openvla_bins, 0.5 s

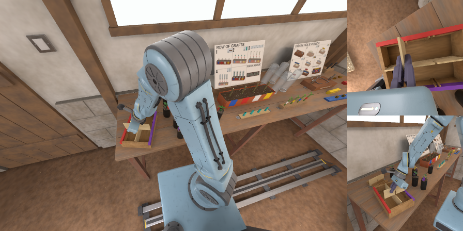R -230 51 637, -57 49 66, 6 -78 63, 3. Camera 633, 0 -64 -77

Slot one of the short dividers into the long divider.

126 131 132 128 127 129 2
